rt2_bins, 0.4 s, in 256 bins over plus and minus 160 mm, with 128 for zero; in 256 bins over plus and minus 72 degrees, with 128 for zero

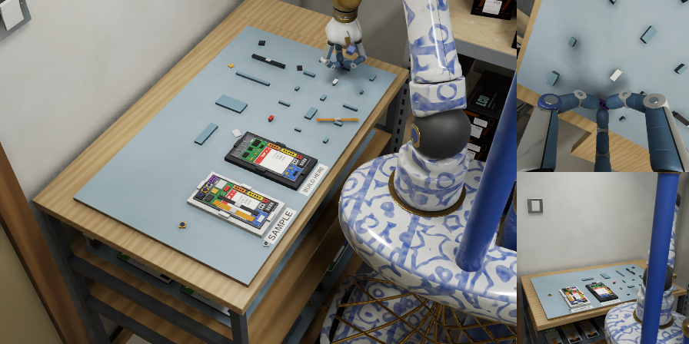R 366 -341 43, 1 0 -100, 100 -1 1, 11, tips 0 -14 132, 12 6 132, -12 6 132. Base. Camera -15 966 1120, 29 -61 -74, -91 -40 -3

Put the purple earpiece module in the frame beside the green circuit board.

0 152 194 128 128 128 167 240 128 128 128 128 128 128 128 128 128 128 128 128
